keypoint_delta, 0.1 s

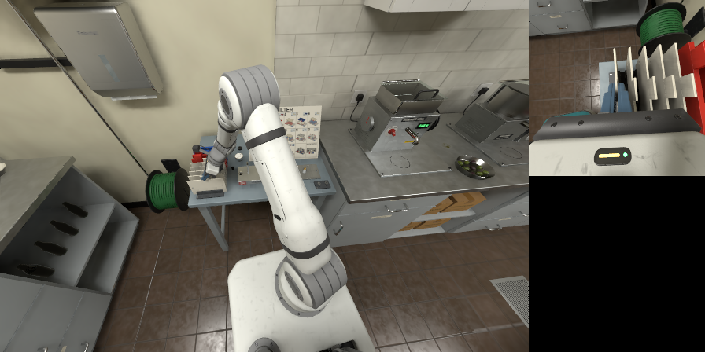R -278 632 517, -57 82 -6, -11 0 99, 3. Base. Camera 1620, 0 77 64, 100 0 0

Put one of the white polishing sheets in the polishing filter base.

R499488500500501505501501496 B500500500
